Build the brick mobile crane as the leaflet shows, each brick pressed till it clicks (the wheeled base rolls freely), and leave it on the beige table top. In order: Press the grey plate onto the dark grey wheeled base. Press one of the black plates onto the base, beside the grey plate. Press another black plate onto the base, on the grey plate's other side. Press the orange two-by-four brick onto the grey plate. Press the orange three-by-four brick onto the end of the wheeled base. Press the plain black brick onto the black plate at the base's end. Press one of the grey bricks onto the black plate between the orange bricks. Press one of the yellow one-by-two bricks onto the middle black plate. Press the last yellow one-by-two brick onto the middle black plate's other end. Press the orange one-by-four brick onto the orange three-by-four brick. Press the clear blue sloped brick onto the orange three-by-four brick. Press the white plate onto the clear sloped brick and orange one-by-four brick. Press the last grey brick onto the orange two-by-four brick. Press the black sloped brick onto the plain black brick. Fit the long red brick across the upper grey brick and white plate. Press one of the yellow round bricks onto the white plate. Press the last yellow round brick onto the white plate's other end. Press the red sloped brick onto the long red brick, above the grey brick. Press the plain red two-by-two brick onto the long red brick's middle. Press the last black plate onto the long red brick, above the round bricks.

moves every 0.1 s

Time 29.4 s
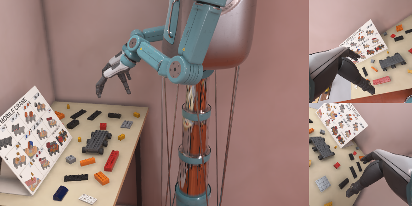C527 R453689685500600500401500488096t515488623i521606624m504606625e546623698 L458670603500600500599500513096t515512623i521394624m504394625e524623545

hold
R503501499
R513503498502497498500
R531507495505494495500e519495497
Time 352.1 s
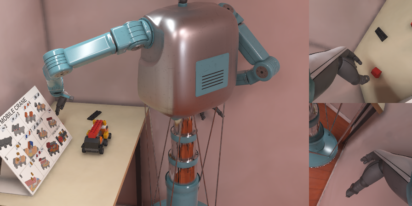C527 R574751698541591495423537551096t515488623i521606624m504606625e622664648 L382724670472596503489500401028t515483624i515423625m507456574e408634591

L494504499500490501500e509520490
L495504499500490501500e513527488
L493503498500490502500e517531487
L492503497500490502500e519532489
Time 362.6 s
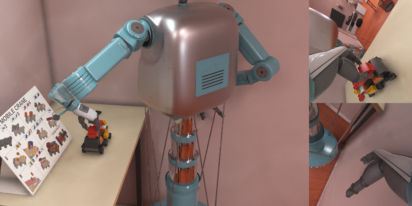C527 R574751698541591495423537551096t515488623i521606624m504606625e622664648 L430719616507594534401501516015t515474624i515433625m507455563e434638555

L500500500
hold
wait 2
L500501500
hold
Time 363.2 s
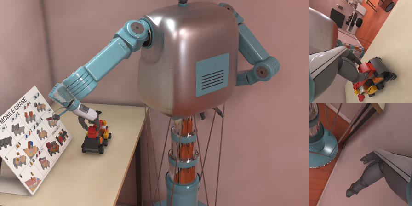C527 R574751698541591495423537551096t515488623i521606624m504606625e622664648 L430719616507594535401501516015t515474624i515433625m507455563e434639555

L500501500
L500502500
hold
hold
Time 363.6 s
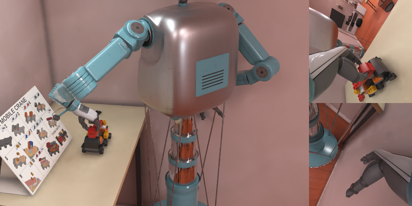C527 R574751698541591495423537551096t515488623i521606624m504606625e622664648 L430719616507594535401501516015t515474624i515433625m507455563e434639555

L500501500
hold
L500503500
L499505500
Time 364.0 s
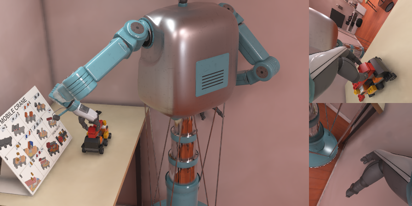C527 R574751698541591495423537551096t515488623i521606624m504606625e622664648 L430719616507594535401501516015t515474624i515433625m507455563e434639555

hold
L499503499500500500500
hold
hold
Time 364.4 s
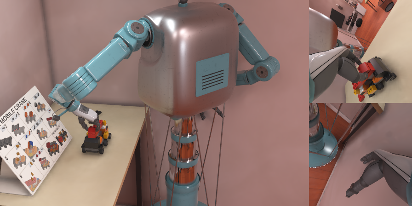C527 R575751698541591495423537551096t515488623i521606624m504606625e622664648 L430720616507593535401501516015t515474624i515433625m507455563e434639555

hold
hold
hold
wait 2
L499501501t501491498i501509498
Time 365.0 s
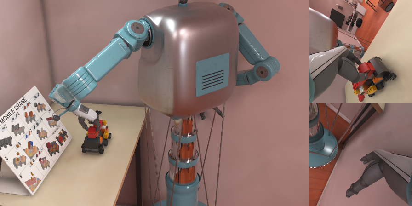C527 R575751698541591495423537551096t515488623i521606624m504606625e622664648 L430720616507593535401501516015t515474624i515433625m507455563e434639555

Lt499500500i500501500
L499500501t500501500i500499500
Lt500502500i500499500
L500498500t500502500i500499500
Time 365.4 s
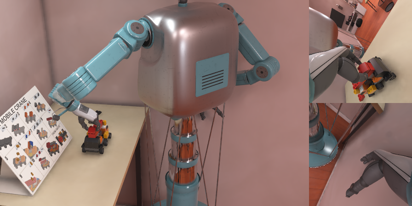C527 R574751698541591495423537551096t515488623i521606624m504606625e622664648 L430719616507594535401501516017t514475624i515430625m507455563e434639555

L500495500t500503500i500498500
L500491500t500505500i500496500m500501504
L500488500t501504500i501496500m500501507
L500487500t501503500i500497500m500502507
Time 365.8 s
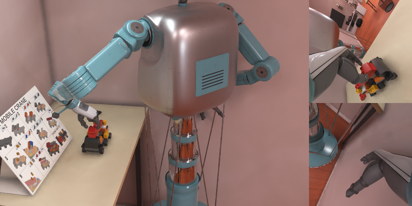C527 R574751698541591495423537551096t515488623i521606624m504606625e622664648 L430717616507594535401501516022t514479624i515427625m507456565e434638554

L501488500i500499500m499500506e505501496
L501492500m499500505
hold
hold
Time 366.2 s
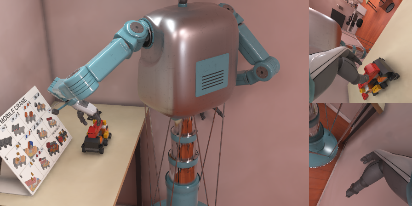C527 R574751698541591495423538551096t515488623i521606624m504606625e622664648 L430713616507594535401501516024t515480624i515425625m506457574e436638553

hold
hold
L500500501497500501500t500498500i500503500
L500500502493501502500t500492500i500508500
L500500503490501502500t500489500i500512500
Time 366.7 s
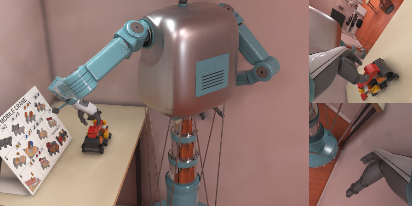C527 R574751698541591495423537551096t515488623i521606624m504606625e622664648 L430713616506595530401501516021t515478624i515428625m506457574e434637554

L500500503490500502500t500490500i500512500
L501499503490500502500t500490500i501511500
L501499502490500502500t500492500i501506500
L501499503491500503500t500498500i501504500
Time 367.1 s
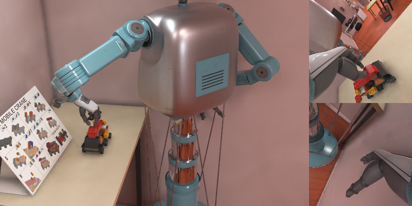C527 R574751698541591495423538551096t515488623i521606624m504606625e622664648 L430713617504599516401501516002t515466624i516441626m506457574e427633559

L501500503491501503500t500497500i500502500
L501500503490501502500t500497499i500507498
L500500502491500502500t500499500i500501500
L499502501494500501500t500497499i500504499
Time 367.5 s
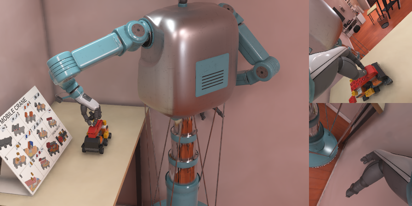C527 R574751698541591495423538551096t515488623i521606624m504606625e622664648 L430713618500600502401500517000t515463624i516446625m506457574e419628567

L500505500498500500500t501492497i501508497m500500497
L499509500t500500501i500498501m501500500
L498511500m500500501
L498513501
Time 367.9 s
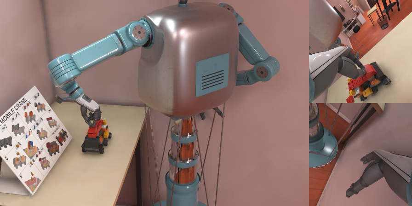C527 R575751698541591495423537551096t515488623i521606624m504606625e622664648 L430715618500600501401500517000t515459623i517447625m506457573e419631567

L498516499t500506502i499496501
L499516497t501508503i499496501
L500514496t503511504
L503507495t504514505
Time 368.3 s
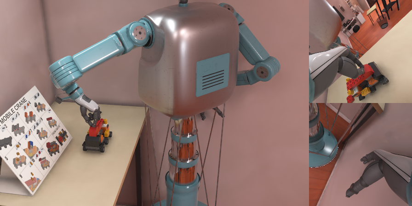C527 R575751698541591495423537551096t515488623i521606624m504606625e622664648 L429715619500600501401500517000t512455621i516443626m506457574e420633567

L504500494t505515505i500500499
L503493495t506515504e497487500
L500488500t506513503e497487500
L494485510t500499499e498499503
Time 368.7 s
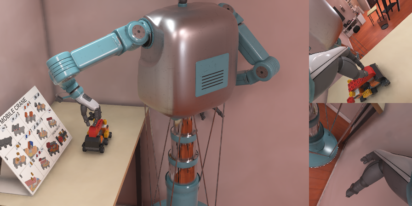C527 R574751698541591495423538551096t515488623i521606624m504606625e622664648 L430713618500600501401500517004t517469626i516443625m506457575e418628567

L489487517t498494499
L491492514t497493498
L497497506
Lt499498499
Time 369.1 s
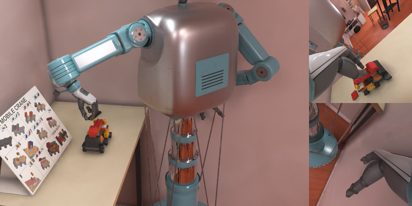C527 R574751698541591495423538551096t515488623i521606624m504606625e622664648 L427709623501600500401500517000t515464625i516443625m506457575e418632569

hold
hold
hold
hold
L500490503t500507500i499493500
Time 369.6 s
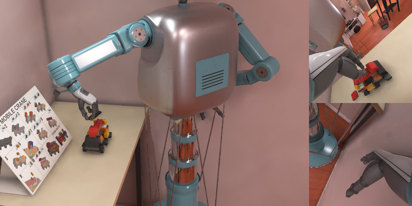C527 R574751698541591495423537551096t515488623i521606624m504606625e622664648 L427709623500600500401500517000t515464624i516443625m506457575e418632569

L501481507500498500500t500513500i499487500
L503478515500489500500t500517500i499483500
L506482523500479500500t500514500i499485500
L508484532500470500500t500509500i500491500
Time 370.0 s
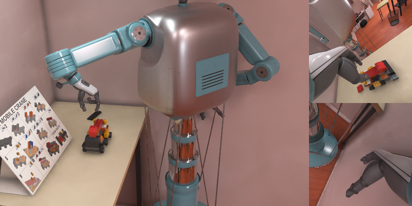C527 R574751698541591495423538551096t515488623i521606624m504606625e622664648 L428700630500600500400500497024t515480624i515425625m506457575e416626569

L509487538500464500500
L509496540500462499500
L508507538501462499500e505518499
L507520534501462500500e508524497
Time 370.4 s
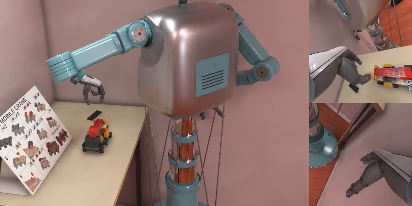C527 R574751698541591495423538551096t515488623i521606624m504606625e622664648 L431699644500600500412500452028t515483624i515423625m506457575e417629569

L506530529501462500500e511528496
L506537526501462500500e515535497
L506540525500462500500e521543498
L507540526501462500500
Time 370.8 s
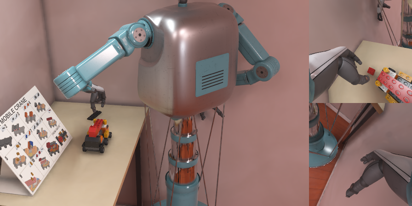C527 R574751698541591495423538551096t515488623i521606624m504606625e622664648 L433715656501600499456500410028t515483624i515423625m506457575e423643568

L507539526501463501500e543560500
L506534521501466501500e560567501
L504528515500470501500e570563505
L503525510500482501500e558545510
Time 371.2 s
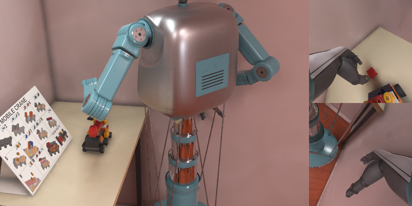C527 R574751698541591495423537551096t515488623i521606624m504606625e622664648 L434728665501600501500501400028t515483624i515423625m506457575e445668570

L502523508500493501500e538528513
L501516505
hold
hold
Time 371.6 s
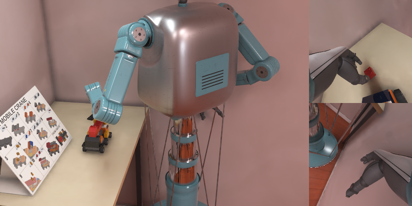C527 R574751698541591495423538551096t515488623i521606624m504606625e622664648 L434733666500600501502501400028t515483624i515423625m506457575e454675574

hold
hold
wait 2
L500508499e509505503
L499516499e516510506
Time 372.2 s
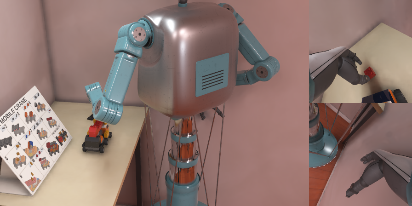C527 R574751698541591495423537551096t515488623i521606624m504606625e622664648 L435734666500600501502501400028t515483624i515423625m506457575e455676575

L499519500e519511508
L499517500e518510509
L500515500e512507507
L500513500e505504504
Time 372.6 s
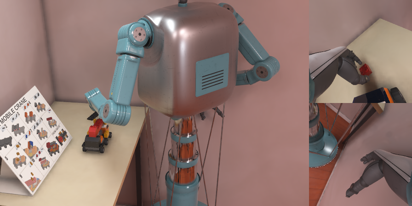C527 R574751698541591495423537551096t515488623i521606624m504606625e622664648 L434741666500600501502501400028t515483624i515423625m506457575e462680578

L500508500e501501502
Le501500501
hold
hold
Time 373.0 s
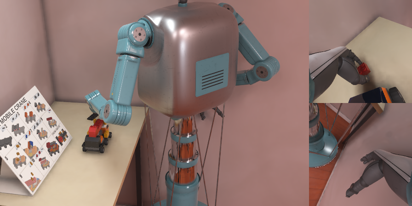C527 R574751698541591495423537551096t515488623i521606624m504606625e622664648 L434743666500600501502501400028t515483624i515423625m506457575e462680579

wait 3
Lt500494500i500504500
hold
hold
Lt500496500i500504500
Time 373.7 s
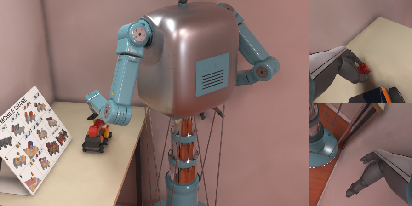C527 R574751698541591495423537551096t515488623i521606624m504606625e622664648 L434743666500600501502501400021t515477624i515427625m506457574e462680579

Lt500496500
Li499504500
Lt500496500i499504500
Lt500496500
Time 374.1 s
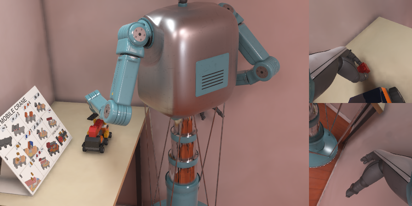C527 R574751698541591495423537551096t515488623i521606624m504606625e622664648 L434743666500600501502501400016t515474624i515430625m506457574e462680579

Lt500498500i500502500
Lt501492498i502509498m500500498
Lt501485496i502515496m500500497
Lt501483495i502517495m500500497
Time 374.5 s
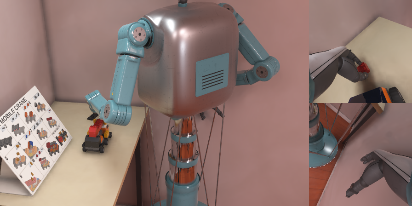C527 R574751698541591495423537551096t515488623i521606624m504606625e622664648 L434743666500600501502501400014t515473624i515431625m506457573e462680579

L500494499t501482495i502518495m500500497
L500483498m500500497
L500474495499504500500m500500497
L499469492500513500500m500500497e474485487
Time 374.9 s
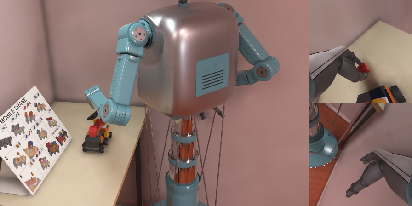C527 R574751698541591495423537551096t515488623i521606624m504606625e622664648 L434736665500600500498500400013t515472624i515432625m506457568e461679577

L498465487500523500500
L497460483500532500500m500500497
L497455480500537500500
L497452478500539499500t502482495m500500497
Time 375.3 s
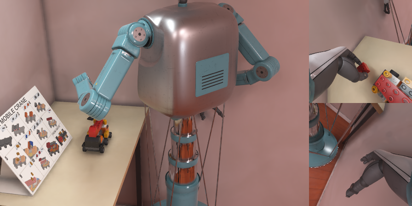C527 R574751698541591495423538551096t515488623i521606624m504606625e622664648 L434719657499600500454500411013t515472624i515432625m506457565e443667570

L497452477500539499500
L497453477500539499500
L497460476499539499500m500499499
L496472473499539499500
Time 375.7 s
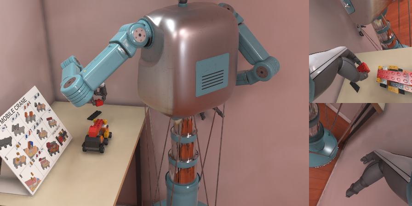C527 R574751698541591495423538551096t515488623i521606624m504606625e622664648 L433702649499600501418500443013t515472624i515432625m506457564e428652569

L496490468500538499500
L495509462500538499500
L496520462499537500500e497495500
L496522468499535500500
